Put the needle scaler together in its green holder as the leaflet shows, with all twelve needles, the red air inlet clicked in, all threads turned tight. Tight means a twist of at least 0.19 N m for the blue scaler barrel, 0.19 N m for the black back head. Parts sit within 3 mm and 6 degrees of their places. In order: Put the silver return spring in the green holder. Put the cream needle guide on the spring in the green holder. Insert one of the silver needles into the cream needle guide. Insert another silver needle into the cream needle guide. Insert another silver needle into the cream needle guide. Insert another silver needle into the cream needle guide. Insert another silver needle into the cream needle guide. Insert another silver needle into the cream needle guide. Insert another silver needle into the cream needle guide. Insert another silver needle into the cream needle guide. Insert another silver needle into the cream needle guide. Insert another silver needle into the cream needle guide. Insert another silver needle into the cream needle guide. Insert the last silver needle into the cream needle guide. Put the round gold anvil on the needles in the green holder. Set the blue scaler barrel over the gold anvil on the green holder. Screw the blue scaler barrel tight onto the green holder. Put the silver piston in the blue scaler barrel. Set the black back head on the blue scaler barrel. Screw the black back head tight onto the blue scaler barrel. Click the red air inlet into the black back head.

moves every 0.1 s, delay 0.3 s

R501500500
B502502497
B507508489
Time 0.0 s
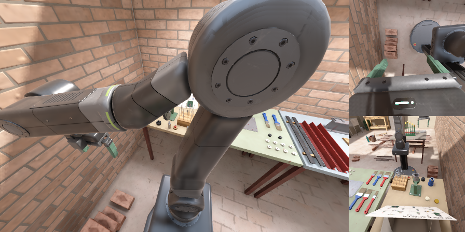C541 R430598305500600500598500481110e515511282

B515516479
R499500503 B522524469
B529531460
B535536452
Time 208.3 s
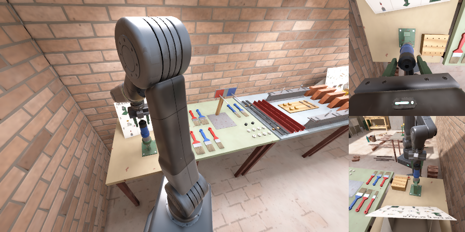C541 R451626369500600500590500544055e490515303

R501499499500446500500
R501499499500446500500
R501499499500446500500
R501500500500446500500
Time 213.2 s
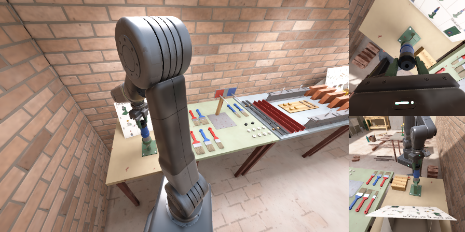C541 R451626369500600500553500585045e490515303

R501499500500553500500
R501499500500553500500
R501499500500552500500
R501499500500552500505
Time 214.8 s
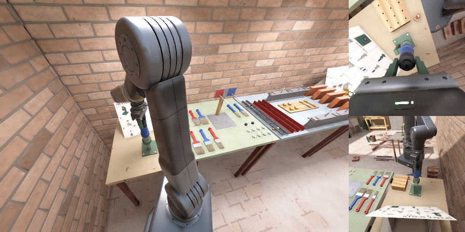C541 R451626369500600500492500400046e490515303

R501500499500509500500
R501500499500519500500
R501500499500524500500
R501500499500524500500
R501499500500524500500
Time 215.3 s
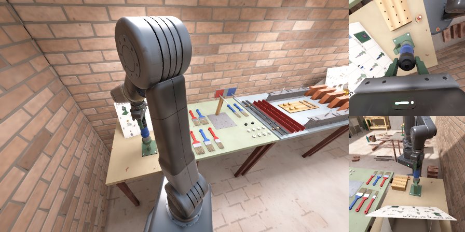C541 R451626369500600500489500401046e490515303

R501499500500523500500
R501499500500515500500
hold
hold
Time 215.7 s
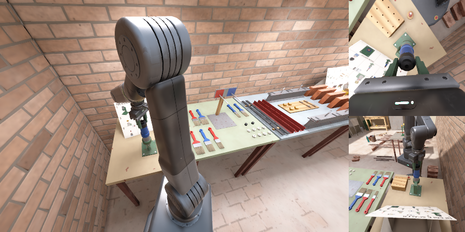C541 R451626369500600500455500411046e490515303

R500500500500500500510
hold
hold
hold
hold
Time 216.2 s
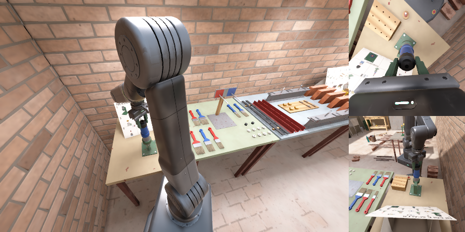C541 R451626369500600500445500417045e489515303

R501499499
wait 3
R501486500
R502473499500500500476
R505470497501496501500
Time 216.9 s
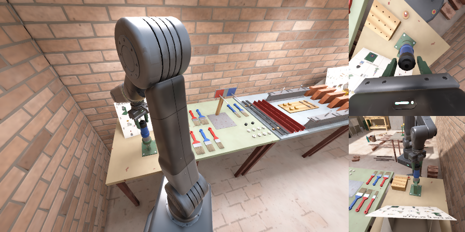C541 R451626369500600500445500417055e489515303

R509475494500491500500
R516484488500487500500
R523495483500484500500
R527505481500483500500
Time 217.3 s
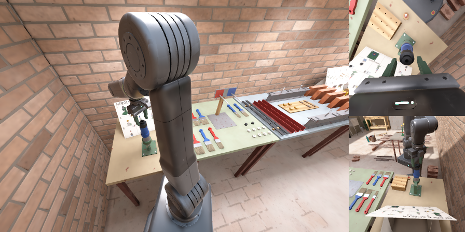C541 R452618368500600500447500415055e494513299

R526512481500483500500
R524518482500482500500
R522521484500482500500
R520524486499483500500
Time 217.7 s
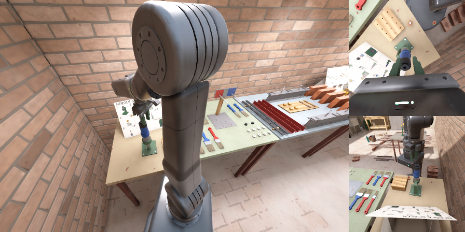C541 R461615362500600501467501406031e501511291

R518527487499483500500
R516529488500482500500
R515529489500482500500
R514530490500483500500
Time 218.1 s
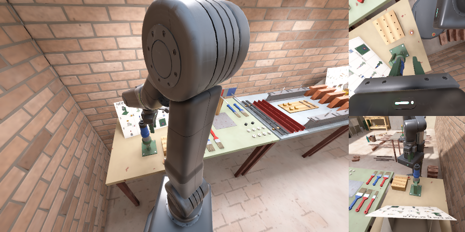C541 R470624355500600500493500400031e504511288

R512532492500483500500
R510532493500482500500
R508533494500482500500
R507533494500483500500
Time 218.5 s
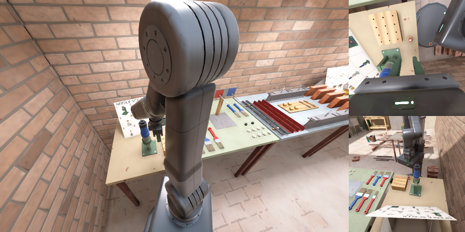C541 R477637350500600500520500402031e502511291

R507533495500483500500
R506534496500482500500
R504534497500483500500
R503535498500486500500
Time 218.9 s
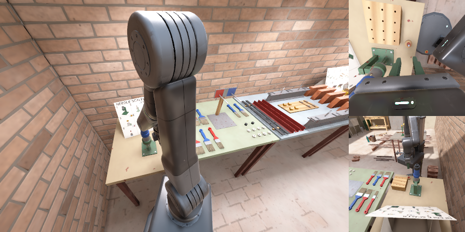C541 R480652347500600500546500411031e494514302

R503535498500490500500
R502529498500494500500
R501520499
R501511500
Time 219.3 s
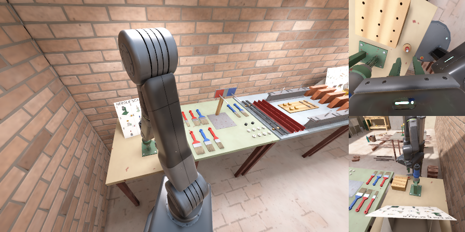C541 R482667346500600500566500425031e483520318

R501505500
hold
hold
hold
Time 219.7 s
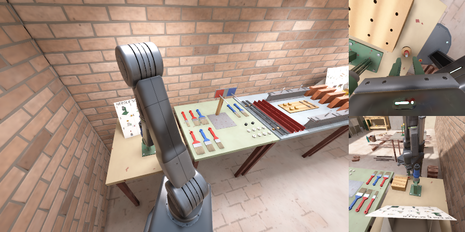C542 R483677346500600499570499429031e475528329

R500511499
R499522499
R499524500500501500500
R500519500
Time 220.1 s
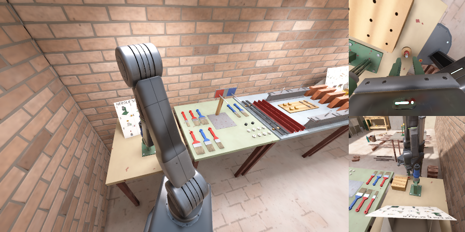C541 R483678346500600500570500429031e474528329

R501511499
hold
hold
R501499499500500500469
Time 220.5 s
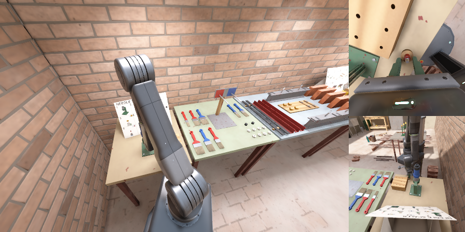C542 R482687346500600499570499428031e467537339

hold
hold
hold
hold
hold
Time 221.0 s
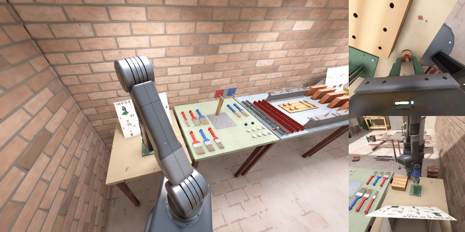C542 R482688345500600500570499428031e466538340

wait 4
R501500500
hold
hold
R500485500501498500500
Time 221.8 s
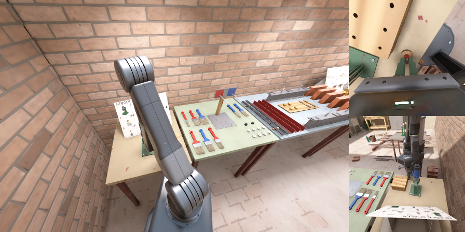C541 R482688346500600500570499428010e466538340

R500468500501495500500
R500455500500489501500
R500449500500484500500
R498446502500482500500
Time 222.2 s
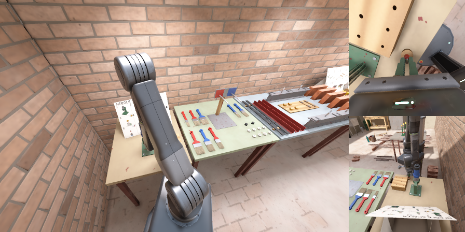C542 R482683345501600500571500430010e468536337

R496446503500482500500
R494446504499482500500
R492446506499481500500
R490447508500481500500
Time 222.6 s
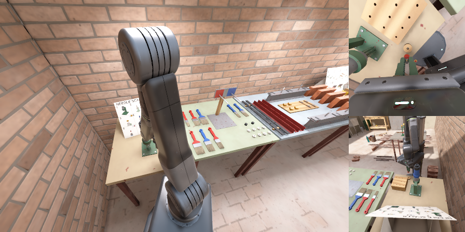C541 R481661347500600501586500449010e485518314

R488448509500482499500
R485450511499482499500
R481451514499481500500
R477454517500481500500
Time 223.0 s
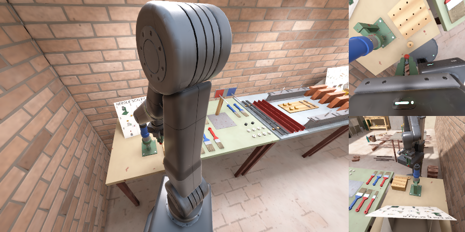C541 R478637349500600500597500474010e501511293

R474457519500481500500
R469463523500482500500
R466471526500483500500
R467486525500488500500
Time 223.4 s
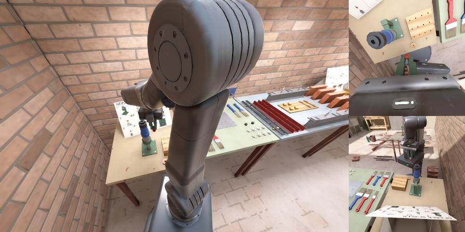C541 R469616356501600500600499503010e506511285

R472500521500494500500
R483509513
R493513506
R498509501
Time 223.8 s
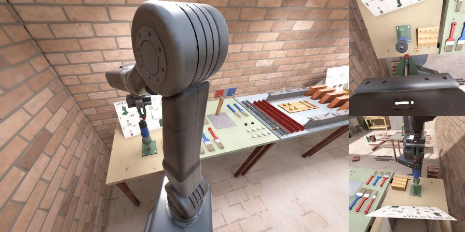C541 R455606366501600500597499524010e500511292

R500504500
hold
hold
hold
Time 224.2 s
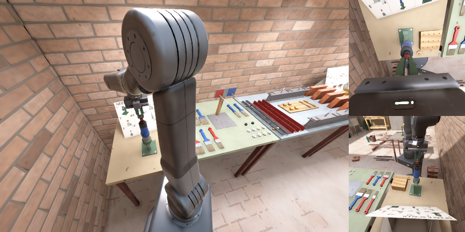C541 R451610368501600500597499525010e495513297

R501500499
R501502499
R501503499
R501504500
R501505500
R501505499
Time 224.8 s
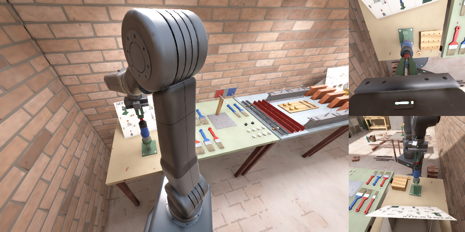C541 R451611369501600500597499525010e495513297

R501504499
hold
hold
hold
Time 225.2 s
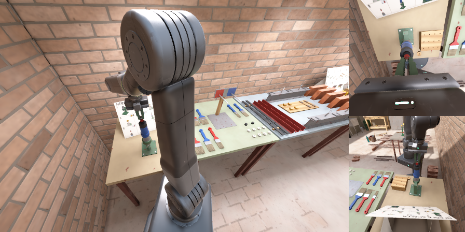C541 R451613368501600500597499525010e494513298

R501501500
R501504500
R501506499
R501508499
R501510499
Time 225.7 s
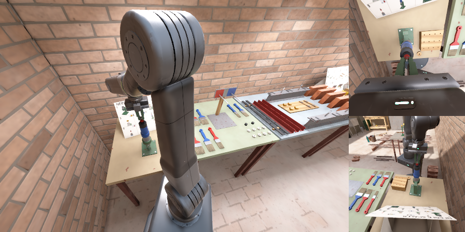C541 R451614369501600500597499525010e494513298

R501511500
R501512500
hold
hold
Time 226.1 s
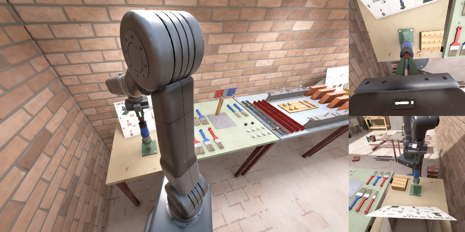C541 R451614369500600501597499525010e493513299

R501504499
R501499499
R501498499
hold
hold
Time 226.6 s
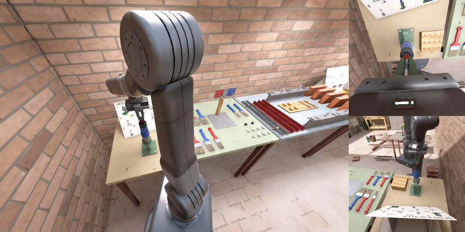C541 R451615369500600501597499525010e494513299

hold
R501499500500500500523
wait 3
R501500499
hold
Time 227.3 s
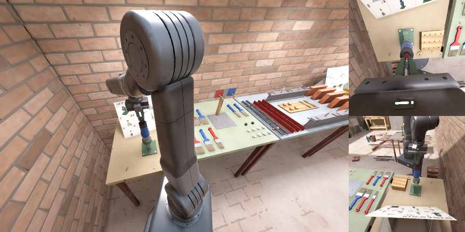C541 R451615369500600500597499525010e494513298

R501498499
R501489499
R501478499
R501471497
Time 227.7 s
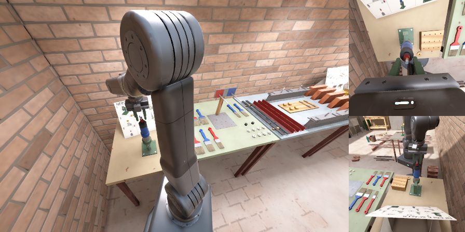C541 R451615368501600500597499525033e494513298

R502468494
R504467489
R505469484
R504477486
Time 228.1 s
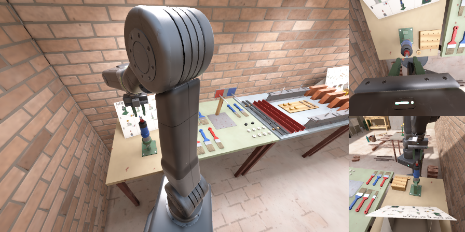C541 R451605368501600501597499525033e497512295

R503487490
R502494495
R501497498
hold
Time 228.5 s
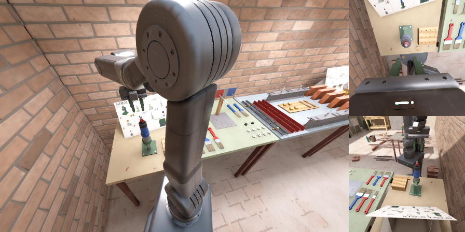C541 R453593362500600501597499525033e502511289

hold
hold
hold
hold
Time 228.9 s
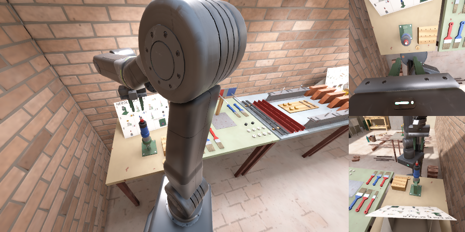C541 R453592361501600500597499525033e504511287

hold
hold
hold
hold
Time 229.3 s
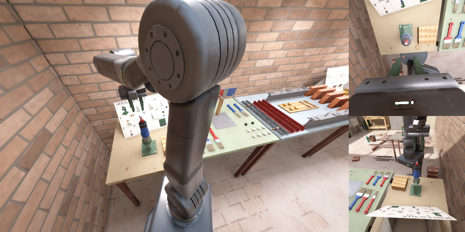C541 R453592361501600500597499525033e504511287

hold
hold
hold
hold
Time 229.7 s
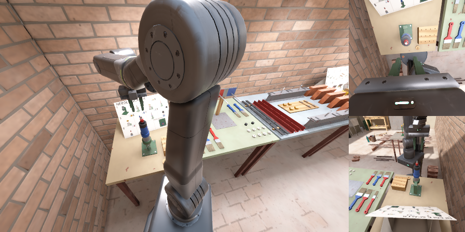C541 R453592361501600500597499525033e504511287

done
